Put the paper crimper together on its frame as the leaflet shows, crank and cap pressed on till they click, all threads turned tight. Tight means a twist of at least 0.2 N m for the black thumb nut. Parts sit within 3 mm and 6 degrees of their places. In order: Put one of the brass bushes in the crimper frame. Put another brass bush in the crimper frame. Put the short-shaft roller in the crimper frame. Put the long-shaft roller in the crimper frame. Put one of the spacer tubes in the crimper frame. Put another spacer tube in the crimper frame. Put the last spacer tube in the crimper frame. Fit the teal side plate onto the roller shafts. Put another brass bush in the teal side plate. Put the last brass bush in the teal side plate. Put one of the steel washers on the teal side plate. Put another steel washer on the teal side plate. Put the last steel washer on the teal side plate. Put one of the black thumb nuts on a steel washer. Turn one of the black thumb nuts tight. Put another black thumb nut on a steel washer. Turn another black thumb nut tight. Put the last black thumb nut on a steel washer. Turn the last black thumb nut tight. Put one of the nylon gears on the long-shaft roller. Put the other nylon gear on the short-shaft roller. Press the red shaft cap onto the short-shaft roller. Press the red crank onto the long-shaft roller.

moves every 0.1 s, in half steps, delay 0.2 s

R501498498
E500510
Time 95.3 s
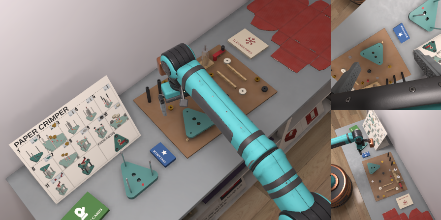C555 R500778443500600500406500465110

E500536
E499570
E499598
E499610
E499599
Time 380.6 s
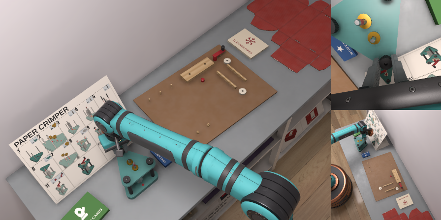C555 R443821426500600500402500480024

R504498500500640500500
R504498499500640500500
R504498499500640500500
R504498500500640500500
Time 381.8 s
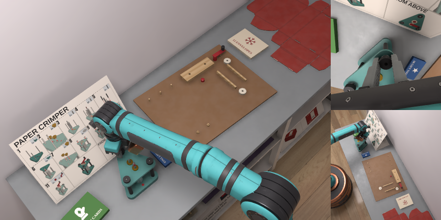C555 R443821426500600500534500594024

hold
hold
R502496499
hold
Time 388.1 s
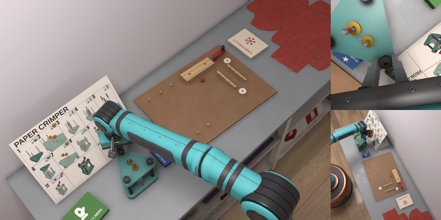C555 R443821426500600500400500498025

R504496497500640500500
R503496497500642500500
R502498496500642500500
R503498497500642500500
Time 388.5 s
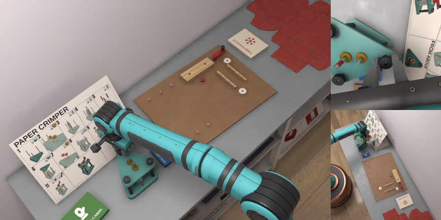C555 R443821426500600500434500575025

R502498497500642500500
R503498497500642500500
R502496498500634500500
R502496498500598500500
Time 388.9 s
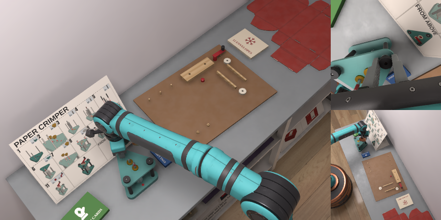C555 R443821426500600500497500600025

hold
hold
hold
hold
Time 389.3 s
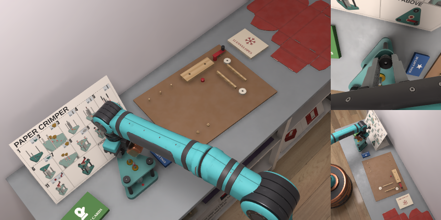C555 R443821426500600500538500592025

hold
R502496499500454500510
R502496499500408500508
R502498499500368500500
R504498499500354500500
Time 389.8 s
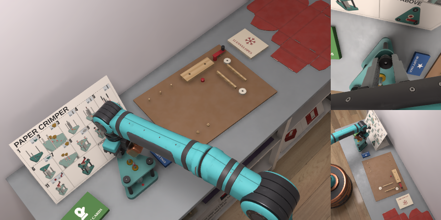C555 R443821426500600500529500596033

R504498498500350502500
R502496498500348502500
R503496499500348500500
R501498498500348500500
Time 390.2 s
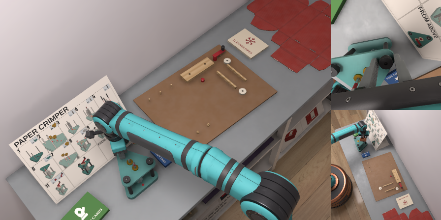C555 R443821426500600500453500588033

R501498499500348500500
R503498498500350500500
R504496499501350502500
R504496497500348502500
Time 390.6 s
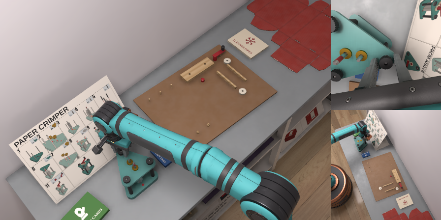C555 R443821426500600500403501523033

R502496498500348502500
R502498499500348500500
R503498499500348500500
R503498500500348500500
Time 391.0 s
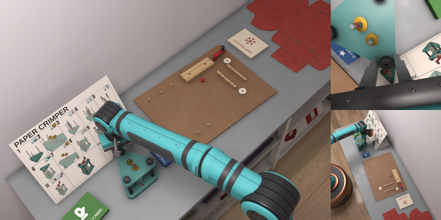C555 R443821426500600500424500435033

R503496500500348500500
R502496499500350500500
R502496500500350500500
R502498498498350500500
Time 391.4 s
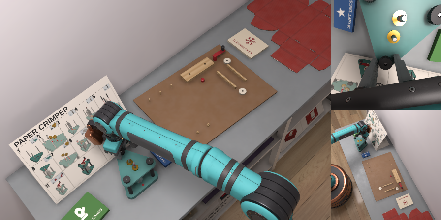C555 R443821426500600500487500401033

R502498498498348500500
R503498499500348500500
R503496499499348502500
R503496500500348500500
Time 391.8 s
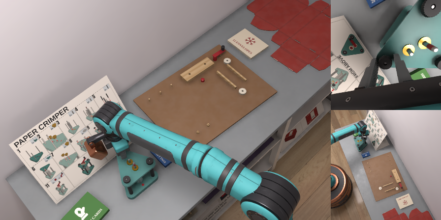C555 R443821426500600500572500431033

R502496499500348500500
R502498499500348500500
R502498498500348500500
R502498500500356500500
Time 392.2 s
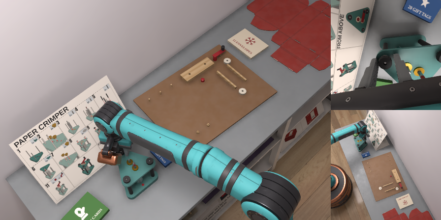C555 R443821426500600500600500497033

R502498499500396500500
R503496499500442500500
hold
R501496498500494500500
